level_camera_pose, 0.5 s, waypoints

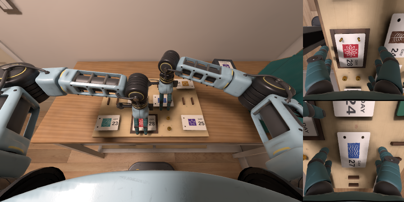R 65 475 340, 0 100 0, -1 0 100, 112, tips 19 -65 131, 19 65 131, -19 65 131, -19 -66 131. L -42 473 218, 0 100 0, 2 0 100, 112, tips 19 65 131, 19 -65 131, -19 -65 131, -19 65 131. Base. Head 0 56. Camera 535, 0 83 56, 100 0 0
R516619335500600500499500600112t500500500i500500500m500500500r500500500 L489618305500600500502500600112t500500500i500500500m500500500r500500500 B500500500 E500500

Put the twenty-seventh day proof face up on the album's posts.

L459615335499600500500500600112m500501500r500501500
